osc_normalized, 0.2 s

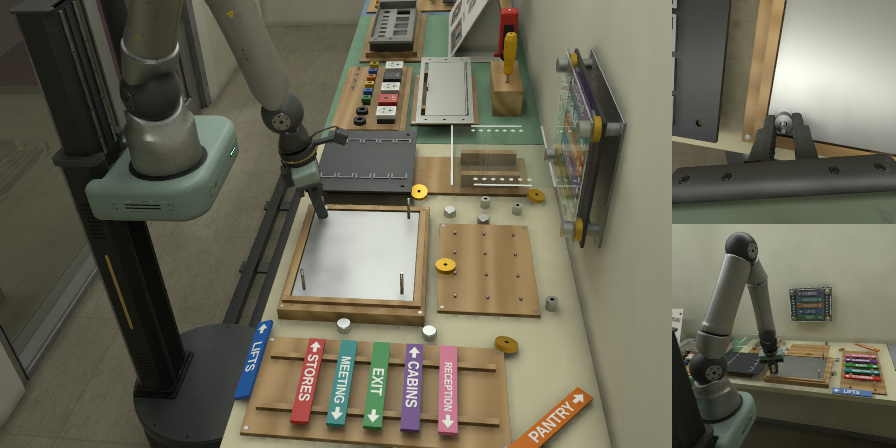R 375 -80 41, 22 6 -97, 26 -97 0, 17. Base. Camera 605 -1139 786, -15 79 -59, 99 14 -7

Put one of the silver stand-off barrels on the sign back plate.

[0.000, 0.000, 0.000, 0.000, 0.000, 0.000, 0.50, 0.000, 0.000, 0.000]
